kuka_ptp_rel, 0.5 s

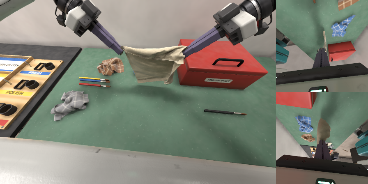R joints 91 51 -72 90 123 -81 -47, 494 -136 1051, 1 67 -74, -100 2 0, 2. L joints 97 49 -81 88 127 -78 -51, 499 120 1049, -2 -68 -74, 100 -2 0, 2. Torso joints 309. Base. Head 6 54. Camera 143 7 1268, 58 6 -81, 10 -99 0

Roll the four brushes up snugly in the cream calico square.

R: PTP_REL {A1 -1.96, A2 -1.05, A3 -2.35, A4 1.72, A5 -5.02, A6 1.14, A7 0.45}
R: GRIP(0.0)
L: PTP_REL {A1 -0.95, A2 -1.01, A3 -3.64, A4 1.78, A5 -4.31, A6 1.93, A7 0.45}
L: GRIP(0.0)
